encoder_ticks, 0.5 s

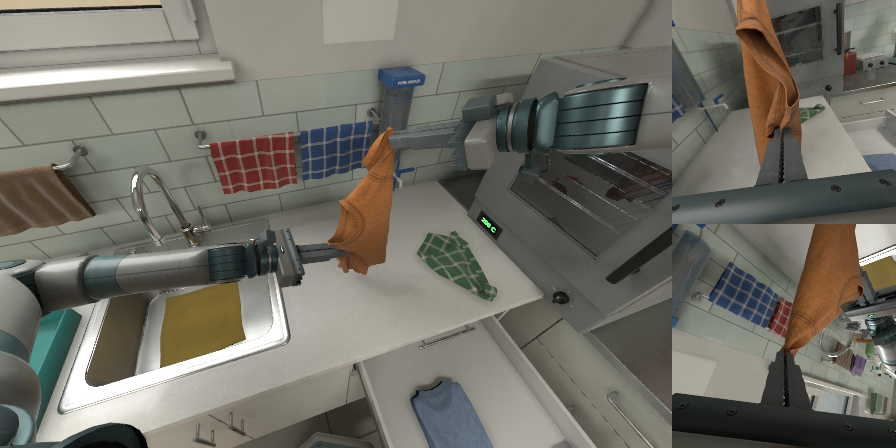R joints 131 46 -127 128 40 -11 -117, 595 -40 1399, 48 78 -40, -87 45 -18, 3. L joints 49 56 -78 127 20 -17 36, 543 58 1124, 49 -82 -30, -87 -49 -7, 3. Torso joints 901. Base. Head 8 45. Camera 136 11 1629, 70 10 -71, 14 -99 0
3538,2571,601,3500,2498,1928,712,3,2601,2682,1163,3498,2274,1855,2457,3,901,0,0,2048,2139,2559

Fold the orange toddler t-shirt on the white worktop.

3668,2515,384,3417,2528,2082,691,5,2773,2758,1113,3615,2391,1684,2437,5,900,0,0,2048,2138,2560
